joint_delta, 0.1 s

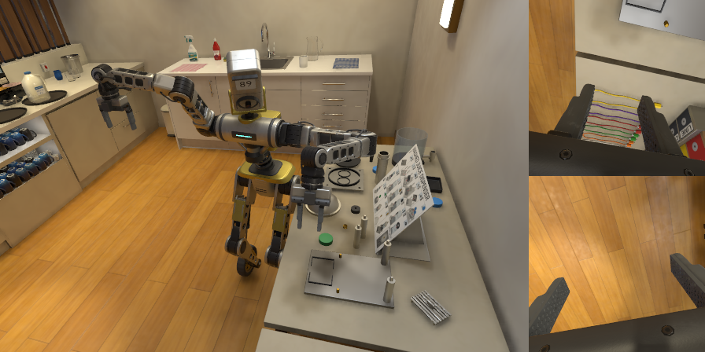R joints 142 -13 98 79 41 103 106, 344 -429 461, 0 0 -100, -10 100 0, 110. L joints 119 72 -102 98 -92 85 -147, 487 406 288, 38 5 -92, -14 99 0, 48. Torso joints 362. Base. Camera 1162 611 941, -75 -38 -55, -40 91 -8

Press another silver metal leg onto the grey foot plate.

R498502501495501501503500 L498497499496501499499500 B471500500
